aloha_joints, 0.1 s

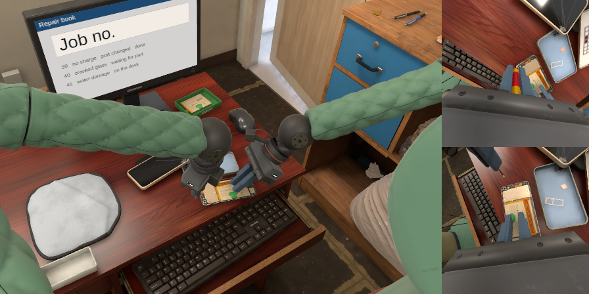R joints 82 64 -115 123 83 -25 -21, 607 -194 31, 19 64 -74, 96 -28 0, 13. L joints 97 16 -118 115 71 -67 -47, 617 -85 70, 21 1 -98, 47 -88 9, 13. Torso joints 661. Base. Camera 95 211 824, 58 -40 -71, -53 -85 4
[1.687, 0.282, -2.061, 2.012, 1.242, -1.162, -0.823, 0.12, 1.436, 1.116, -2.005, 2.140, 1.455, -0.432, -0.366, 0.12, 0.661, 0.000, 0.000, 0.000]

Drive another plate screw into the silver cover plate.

[1.641, 0.316, -1.971, 1.922, 1.491, -1.175, -0.629, 0.00, 1.445, 1.122, -2.002, 2.149, 1.461, -0.440, -0.366, 0.12, 0.654, 0.000, 0.000, 0.000]
